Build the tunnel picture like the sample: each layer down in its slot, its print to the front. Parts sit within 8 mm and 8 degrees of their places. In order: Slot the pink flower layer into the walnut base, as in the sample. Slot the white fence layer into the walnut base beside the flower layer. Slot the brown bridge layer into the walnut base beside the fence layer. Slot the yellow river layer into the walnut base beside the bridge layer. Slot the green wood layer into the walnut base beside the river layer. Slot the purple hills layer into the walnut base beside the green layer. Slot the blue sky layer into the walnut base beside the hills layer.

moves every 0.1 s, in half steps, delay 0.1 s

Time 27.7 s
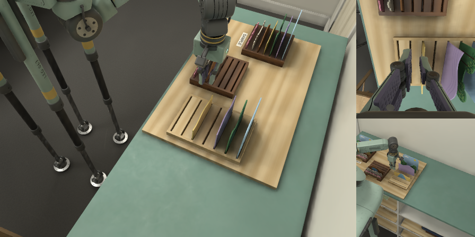C555 R519659392500600501590500457013e497607479

R476530400
R481546420
R488556447
R495562474
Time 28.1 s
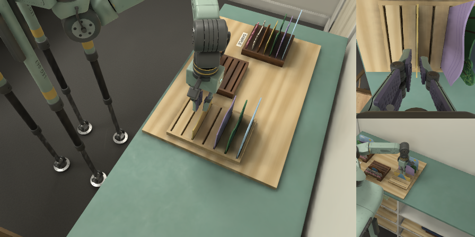C555 R515666375500600501590500457013e503607466

R499554494
R500542500
R500526500
R500512500
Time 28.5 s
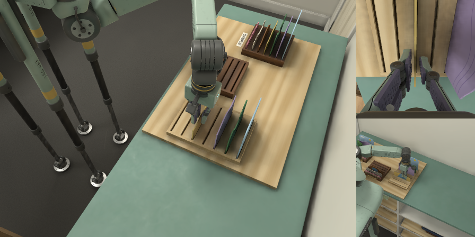C555 R515676374500600500590500457013e505612463

hold
R500500502
hold
R500500500500500500487
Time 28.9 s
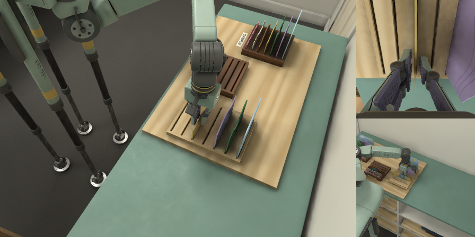C555 R515677374500600500590500457013e505613464

hold
hold
hold
hold
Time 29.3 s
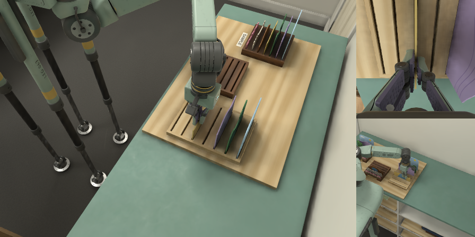C555 R515677374500600500590500457002e505613464

hold
hold
hold
R500492500
